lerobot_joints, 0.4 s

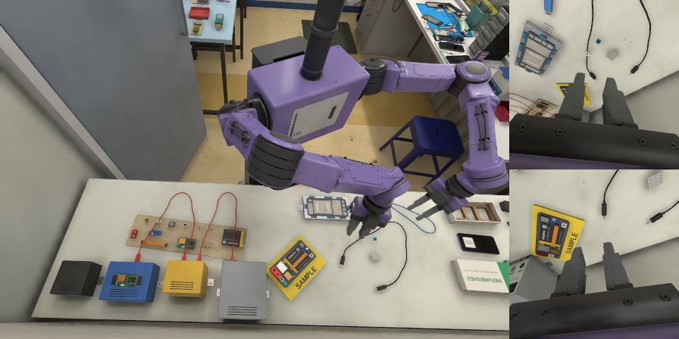R joints 126 10 58 103 -50 -84 147, 470 -32 197, 22 -21 -95, 67 74 0, 27. L joints 108 57 72 104 -40 -82 -26, 504 178 212, 0 -40 -92, 100 0 0, 27. Torso joints 787. Base. Camera 525 -438 931, -45 26 -86, 44 90 4
{"right_j1.pos": 125.8, "right_j2.pos": 10.3, "right_j3.pos": 57.6, "right_j4.pos": 103.2, "right_j5.pos": -49.6, "right_j6.pos": -84.3, "right_j7.pos": 147.3, "right_grip.pos": 28, "left_j1.pos": 108.2, "left_j2.pos": 57.1, "left_j3.pos": 71.7, "left_j4.pos": 103.8, "left_j5.pos": -40.1, "left_j6.pos": -81.6, "left_j7.pos": -26.2, "left_grip.pos": 28, "t1.pos": 786.7, "forward.pos": 0.0, "left.pos": 0.0, "turn_left.pos": 0.0}

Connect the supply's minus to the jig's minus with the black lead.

{"right_j1.pos": 126.2, "right_j2.pos": 10.1, "right_j3.pos": 57.7, "right_j4.pos": 103.5, "right_j5.pos": -49.4, "right_j6.pos": -84.4, "right_j7.pos": 147.7, "right_grip.pos": 28, "left_j1.pos": 108.5, "left_j2.pos": 57.8, "left_j3.pos": 71.7, "left_j4.pos": 104.6, "left_j5.pos": -40.3, "left_j6.pos": -81.6, "left_j7.pos": -26.1, "left_grip.pos": 28, "t1.pos": 786.7, "forward.pos": 46.9, "left.pos": -2.8, "turn_left.pos": -7.2}
